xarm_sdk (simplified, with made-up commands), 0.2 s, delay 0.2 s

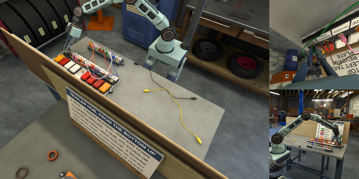R 523 -557 63, 59 -18 -79, 29 96 0, 12. Base. Camera 1013 354 836, -50 -31 -81, -56 83 3
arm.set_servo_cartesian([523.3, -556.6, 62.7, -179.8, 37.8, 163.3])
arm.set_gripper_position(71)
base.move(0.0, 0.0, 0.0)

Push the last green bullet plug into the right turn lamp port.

arm.set_servo_cartesian([523.0, -556.8, 51.0, -180.8, 34.0, 163.2])
arm.set_gripper_position(0)
base.move(0.0, 0.1, 0.0)
